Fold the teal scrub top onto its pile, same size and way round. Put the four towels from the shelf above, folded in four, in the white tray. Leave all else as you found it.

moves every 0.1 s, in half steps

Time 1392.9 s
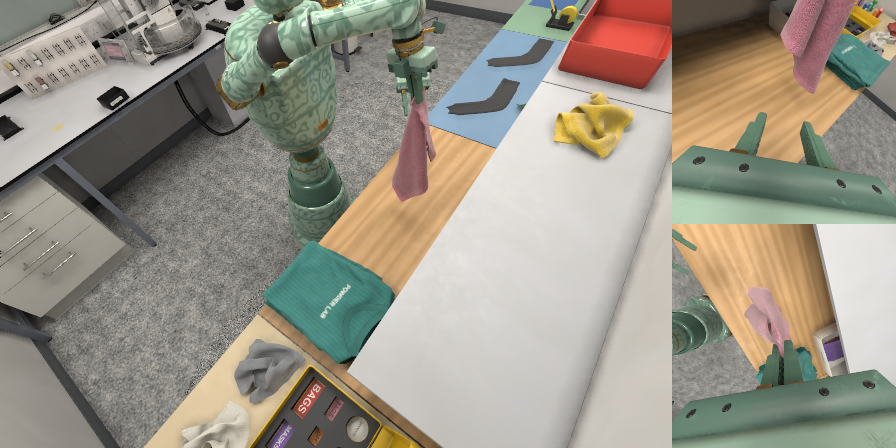C556 R534639432519597486566476429003e452599443 L545697492501565424400500498048e548652606

hold
hold
hold
hold
hold
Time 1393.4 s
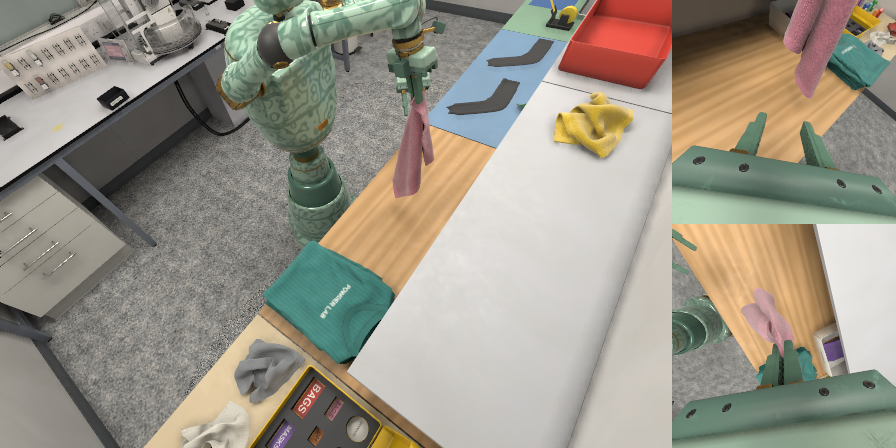C556 R534639432519597486566476429003e452599443 L545697492501565424400500498048e548652606

hold
hold
hold
hold
hold
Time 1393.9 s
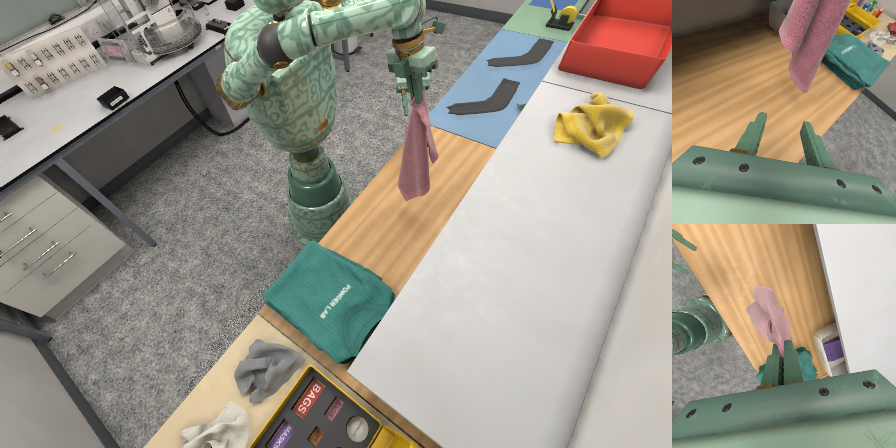C556 R534639432519597486566476429003e452599443 L545697492501565424400500498048e548652606

hold
hold
hold
hold
hold
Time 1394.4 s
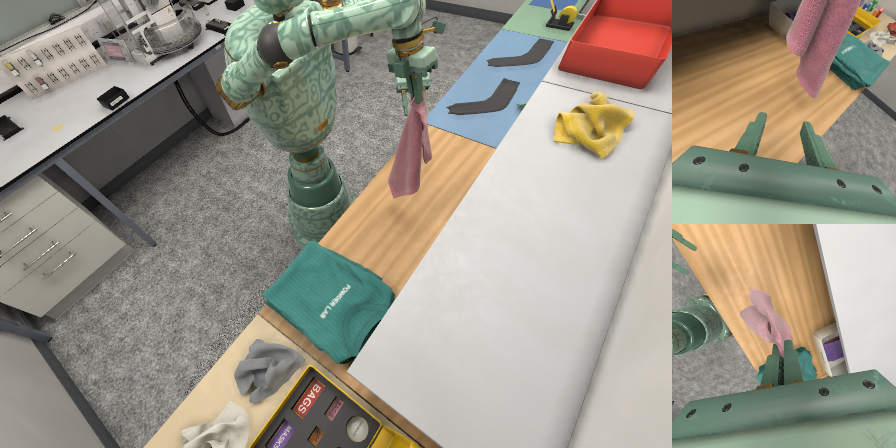C556 R534639432519597486566476429003e452599443 L545697492501565424400500498048e548652606

hold
hold
hold
hold
hold
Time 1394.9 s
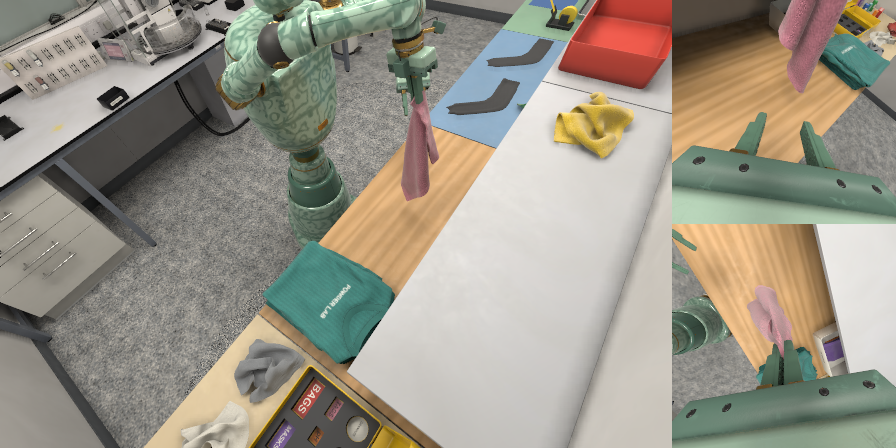C556 R534639432519597486566476429003e452599443 L545697492501565424400500498048e548652606

hold
hold
hold
hold
hold
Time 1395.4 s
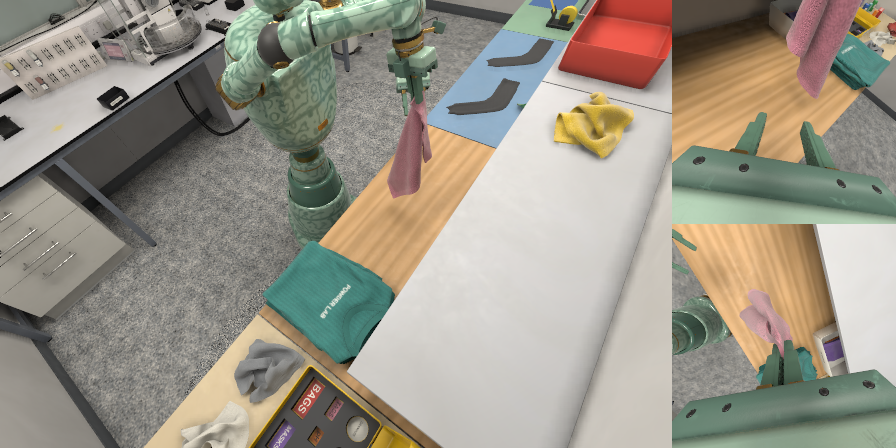C556 R534639432519597486566476429003e452599443 L545697492501565424400500498048e548652606

hold
hold
hold
hold
hold
